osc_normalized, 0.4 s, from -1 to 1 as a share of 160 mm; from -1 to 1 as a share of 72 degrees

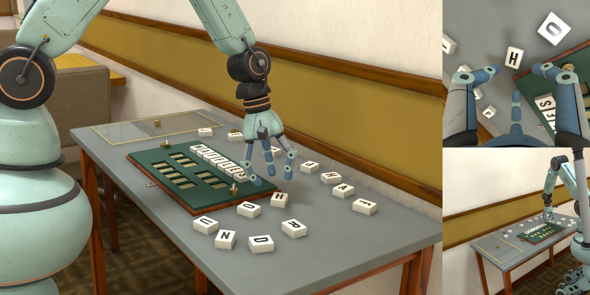R 380 -287 59, 6 -26 -96, -21 94 -26, 61, tips 0 -38 147, 33 19 147, -33 19 147. Base. Camera -435 -941 498, 66 67 -34, 71 -71 0

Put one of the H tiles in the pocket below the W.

[-0.021, -0.238, -0.087, 0.018, 0.010, 0.170, 0.14, 0.000, 0.000, 0.000, 0.000, 0.000, 0.000, 0.000, 0.000, 0.000, 0.000, 0.000, 0.000]
